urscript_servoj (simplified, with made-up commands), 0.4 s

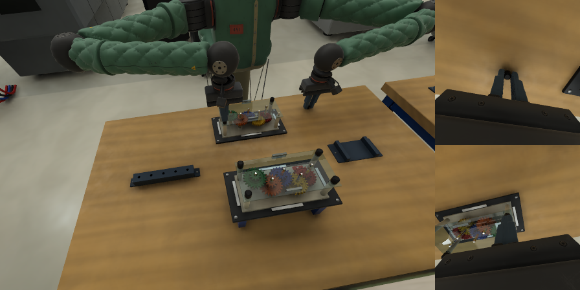R joints 98 54 -91 122 96 -92 71, 642 -209 108, 1 0 -100, -4 -100 0, 0. L joints 90 53 -93 131 -92 88 -104, 567 169 18, 0 0 -100, -4 -100 0, 15. Torso joints 557. Camera 1127 -302 587, -61 8 -79, 19 98 -5
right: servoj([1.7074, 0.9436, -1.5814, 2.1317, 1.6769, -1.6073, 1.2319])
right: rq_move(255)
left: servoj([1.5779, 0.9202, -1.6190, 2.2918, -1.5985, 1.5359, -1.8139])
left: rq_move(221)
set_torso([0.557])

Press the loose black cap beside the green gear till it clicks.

right: servoj([1.7295, 0.9538, -1.5561, 2.1329, 1.7168, -1.6419, 1.2262])
right: rq_move(162)
left: servoj([1.6055, 0.9093, -1.5908, 2.2909, -1.5553, 1.5620, -1.8047])
left: rq_move(255)
set_torso([0.556])
